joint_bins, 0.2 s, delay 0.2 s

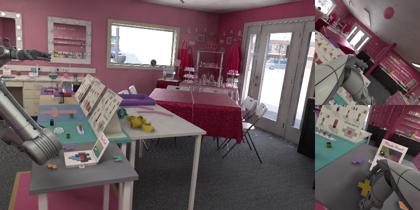R joints 28 40 -87 126 -13 -88 121, 420 -78 817, 10 28 -96, 94 -33 0, 45, tips 11 7 134, 16 89 136, 7 47 80, -11 43 71. L joints 9 48 25 121 -92 55 -117, 519 281 1290, 29 -94 -17, -96 -28 -9, 104, tips 9 10 133, 25 -112 135, 7 -113 135, -11 -113 131. Torso joints 799. Base. Camera -65 -1308 1371, 70 69 -21, 71 -70 7

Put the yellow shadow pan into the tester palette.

128 128 128 128 128 128 128 98 128 126 128 128 125 128 128 128 128 128 128 128 128 128 128 128 128 128 128 255 128 128 128 128 128 128 128 128 128 128 128 128 128 128 128 128
